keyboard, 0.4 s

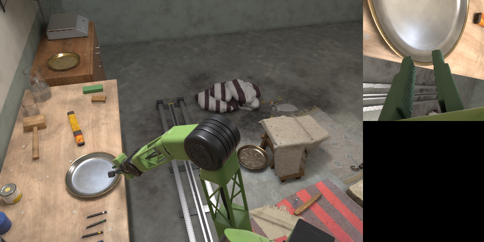R -309 1107 825, -55 73 40, -60 -68 42, 24. Base. Camera 2013, 0 69 72, 100 0 0

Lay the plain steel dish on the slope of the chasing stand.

B -8 7 1.9
